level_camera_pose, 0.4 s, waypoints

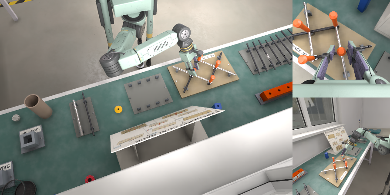R 285 1002 624, 42 85 -32, -61 1 -79, 37. Base. Camera 1094, 2 91 41, 100 -2 0
R571751406542585468439501421037 B500500500

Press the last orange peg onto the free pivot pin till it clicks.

R571744406542585468439501421070
